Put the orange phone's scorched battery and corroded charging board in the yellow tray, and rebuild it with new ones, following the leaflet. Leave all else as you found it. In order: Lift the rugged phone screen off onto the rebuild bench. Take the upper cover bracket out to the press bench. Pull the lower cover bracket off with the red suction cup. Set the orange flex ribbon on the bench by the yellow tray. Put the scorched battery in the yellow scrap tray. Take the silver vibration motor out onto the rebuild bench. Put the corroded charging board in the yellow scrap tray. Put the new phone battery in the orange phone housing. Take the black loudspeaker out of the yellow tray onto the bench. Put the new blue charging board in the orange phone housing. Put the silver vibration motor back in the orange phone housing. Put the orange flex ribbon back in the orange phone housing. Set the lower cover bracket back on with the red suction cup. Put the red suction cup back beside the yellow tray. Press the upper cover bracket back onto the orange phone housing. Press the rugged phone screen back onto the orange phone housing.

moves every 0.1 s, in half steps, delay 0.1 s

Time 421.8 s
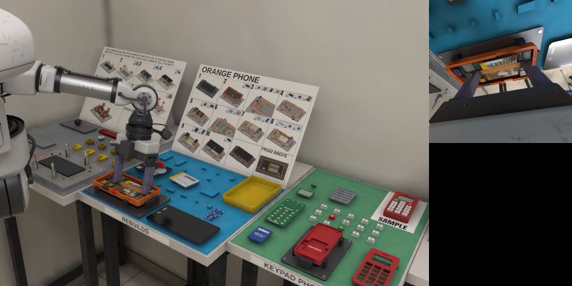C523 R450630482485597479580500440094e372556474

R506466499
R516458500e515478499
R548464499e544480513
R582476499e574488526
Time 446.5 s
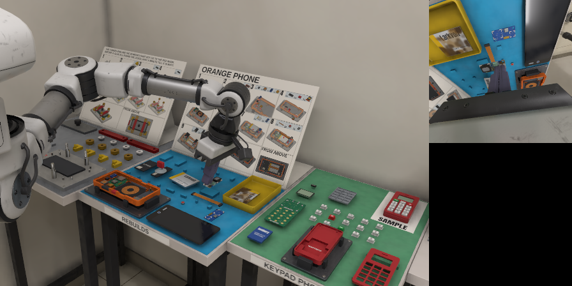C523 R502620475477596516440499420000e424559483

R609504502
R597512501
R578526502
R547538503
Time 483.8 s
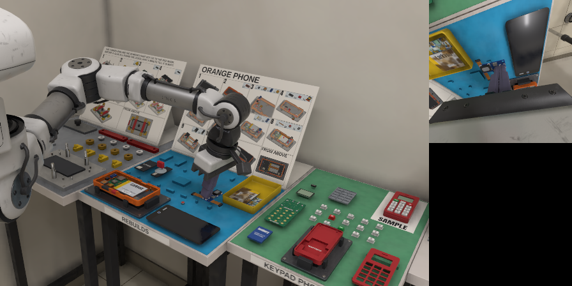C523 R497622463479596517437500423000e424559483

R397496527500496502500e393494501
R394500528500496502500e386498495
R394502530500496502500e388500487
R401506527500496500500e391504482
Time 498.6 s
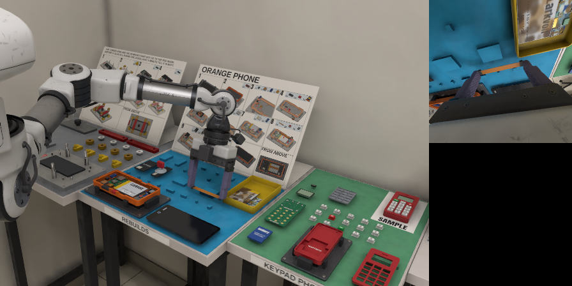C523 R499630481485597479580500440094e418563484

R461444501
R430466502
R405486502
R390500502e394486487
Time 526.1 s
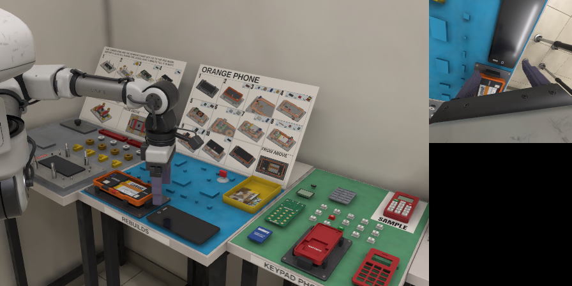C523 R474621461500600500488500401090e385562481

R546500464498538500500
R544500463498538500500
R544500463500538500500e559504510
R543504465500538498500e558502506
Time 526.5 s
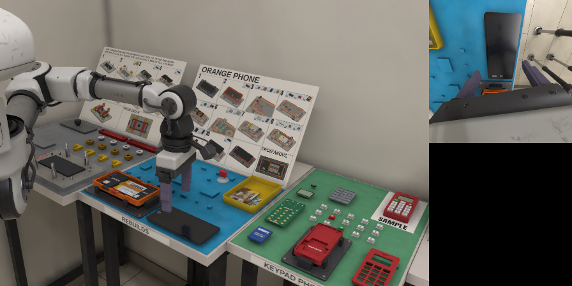C523 R484621453499600500461500408090e397563484

R539522468500534498500e552512506
R531540475500526500500e546520507
R520548484500516500500e529526507
R508544494e511522505
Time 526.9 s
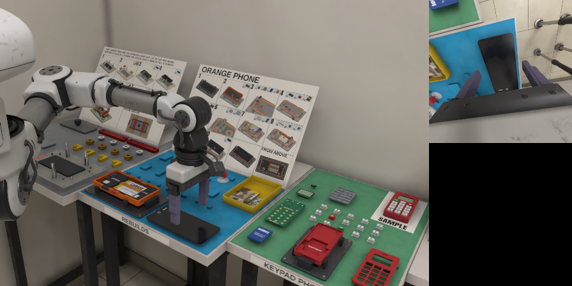C523 R491627447499600500442500419090e408565485

R500526500e500510502
R500508500e498504501
Re500500500
R500500500
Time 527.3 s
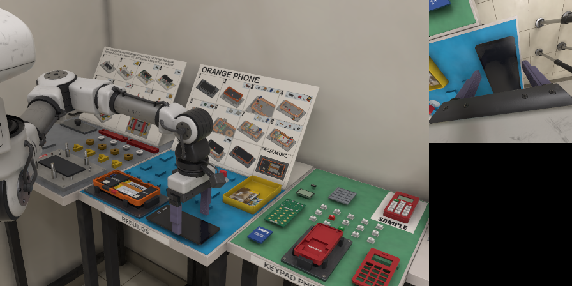C523 R491632447500600500440500420090e410568486

hold
hold
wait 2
R500514500
R500526500500498500478
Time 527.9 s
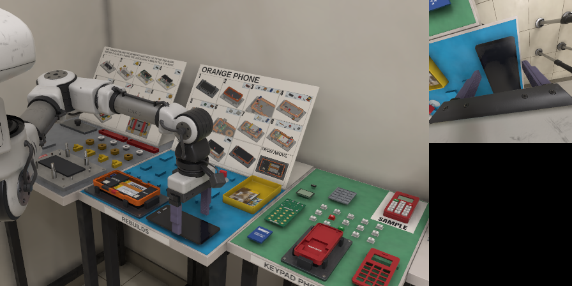C523 R491632447500600500441500420090e410568486

R500520500
hold
hold
hold
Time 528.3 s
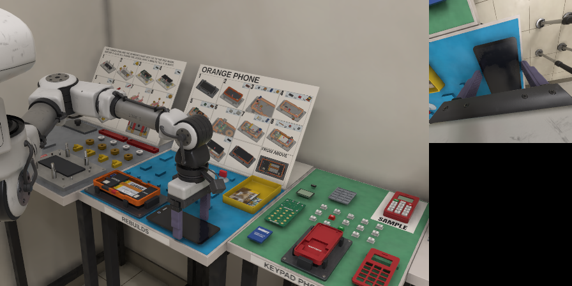C523 R491635447500600500441500419080e410570486

hold
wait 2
R500476500
R498450501
R490436508e483468494
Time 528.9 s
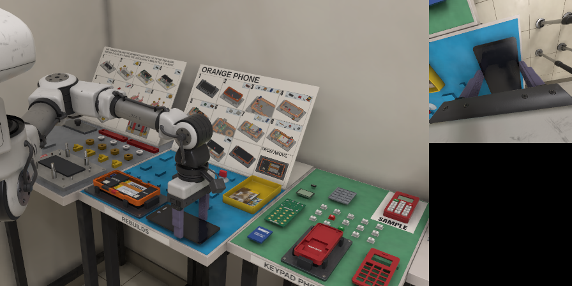C523 R491634447500600500441500419078e410569486

R477440517e465470493
R452460538e434486492
R427482554e404504489
R414496566e387510483
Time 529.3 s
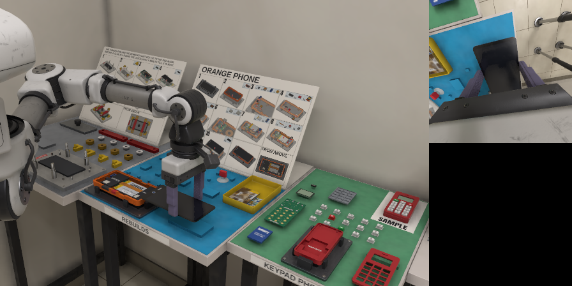C523 R486622451500600500441500419078e403564485

R414500568e388516477
R413500570e394516470
R414502568e399518465
R416504566e409516461
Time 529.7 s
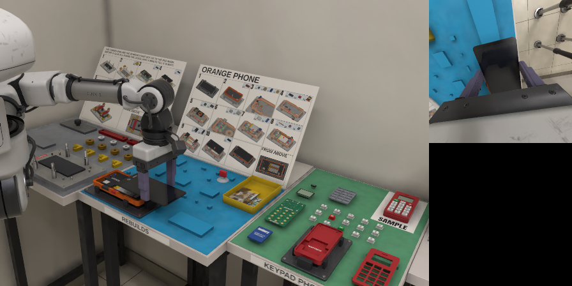C523 R468621465500600500441500419078e379567480

R424508560e421518462
R447522541e447516473
R472534522
R490526508
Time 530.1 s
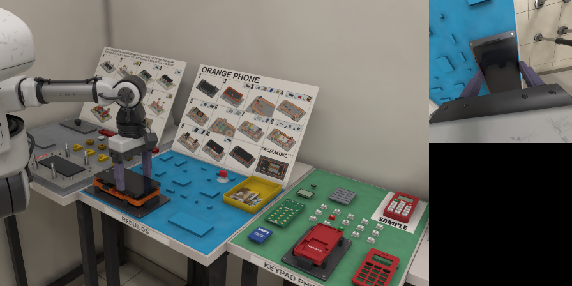C523 R453623476500600500441500419078e363571473

R498510501
hold
hold
hold
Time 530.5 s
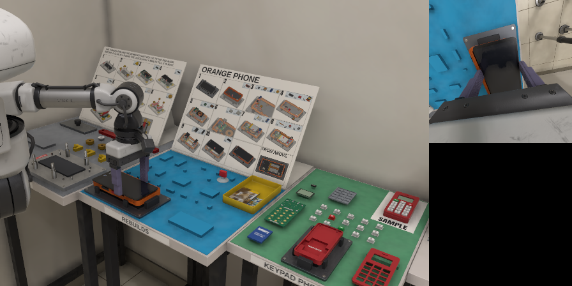C523 R452627477499600500441500419078e362573472

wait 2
R502502509
R504504517
R504508515
R502508507
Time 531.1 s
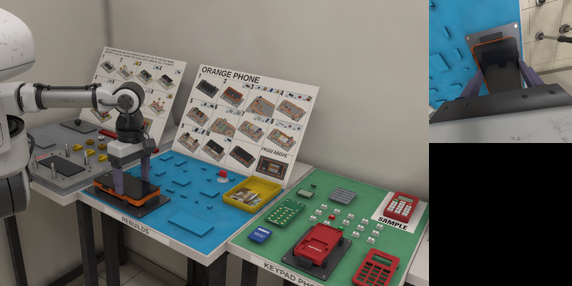C523 R452628480499600500441500419078e362573473

R500506502
hold
hold
R500502500500500500510
R500502500500500500507
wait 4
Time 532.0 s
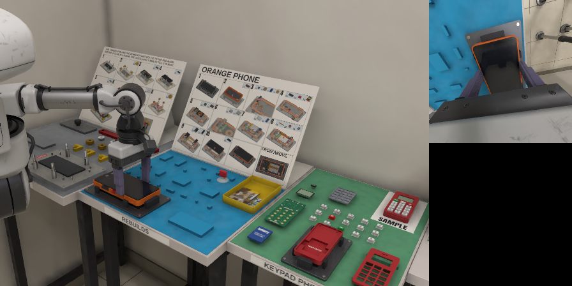C523 R452629480499600500441499419078e363574473

hold
hold
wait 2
R498490501
R495482505500500498469
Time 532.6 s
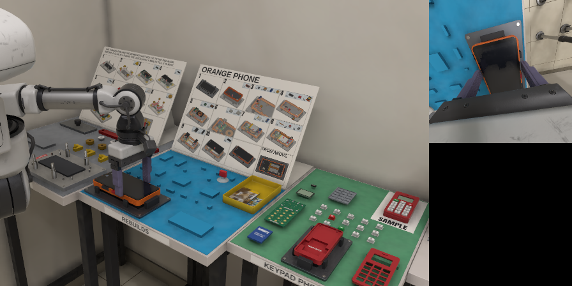C523 R452629480499600500441499419085e363574473

R487484509
R485494511
R490500508
R495500503
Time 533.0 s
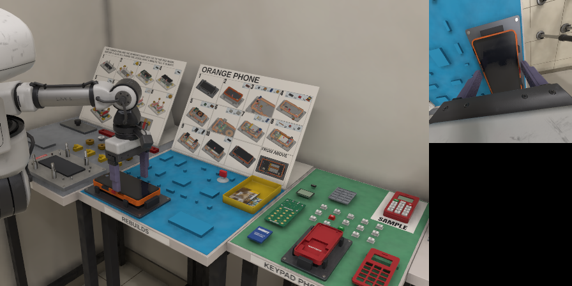C523 R450626482500600500441500419082e361574471

hold
hold
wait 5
R500508500
R500514500
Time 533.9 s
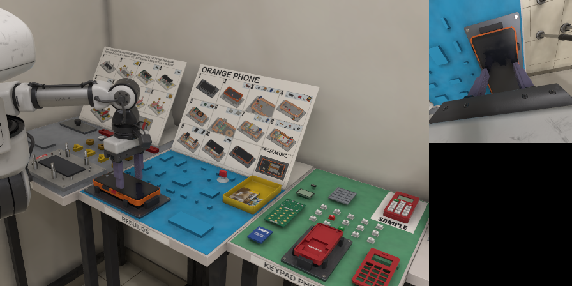C523 R450626482500600500441500419054e360574471

R500512500
hold
hold
R500512500
R500518500
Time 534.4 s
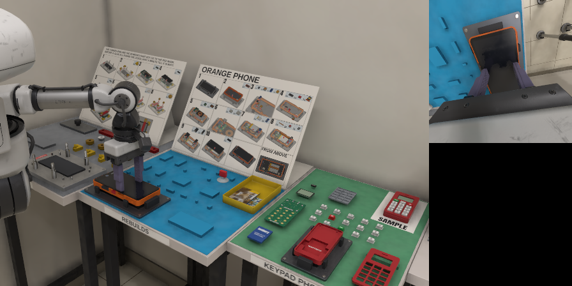C523 R450628482500600500441500419054e360575471

R500512500e500502500
R500504500e500492498
Re500494498
R502502500
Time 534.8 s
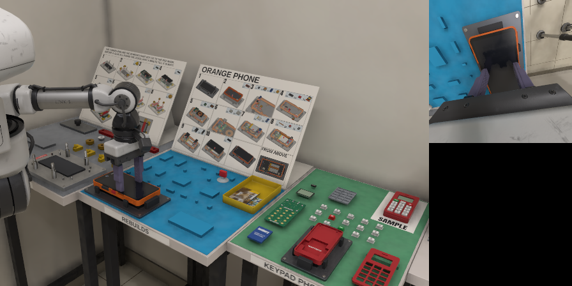C523 R450628482500600500441500419054e360574471

hold
hold
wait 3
R500486500
R500468500
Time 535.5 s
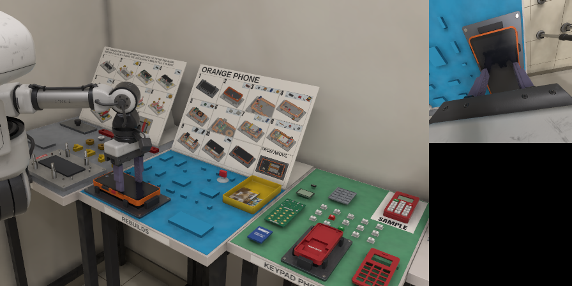C523 R450628482500600500441500419054e360574471

R500442498
R499422494
R495414476e500456492
R489416458500502500536e494450484
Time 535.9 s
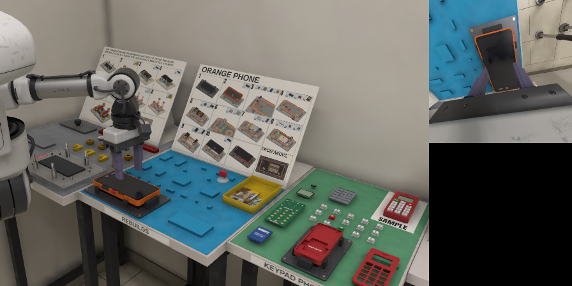C523 R450617481500600500441500419054e360569470

R484426437e489452479
R481438425
R483454434
R489470452498500501500
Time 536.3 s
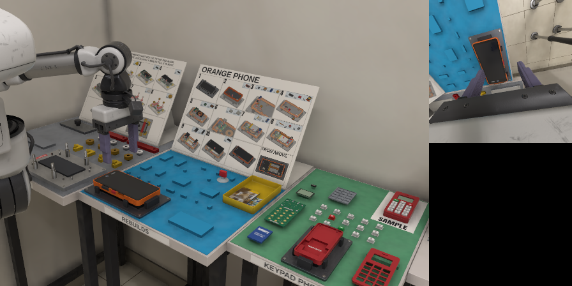C523 R447601470500600501441501419078e358560466

R494484474
hold
hold
hold
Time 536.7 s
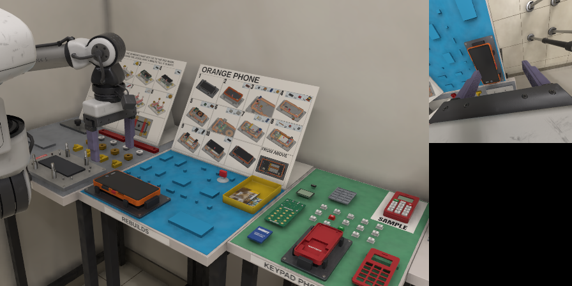C523 R445597463500600500441500419090e357558465

hold
hold
hold
hold
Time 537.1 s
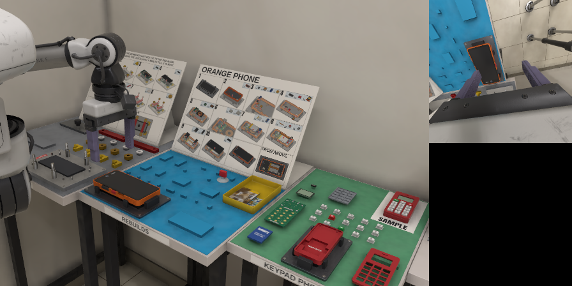C523 R445597463500600500441500419090e357558465

hold
hold
hold
hold
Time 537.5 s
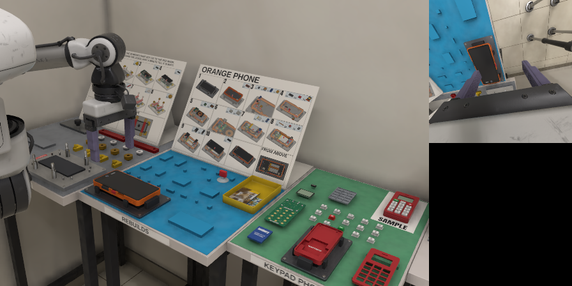C523 R445597463500600500441500419090e357558465

done
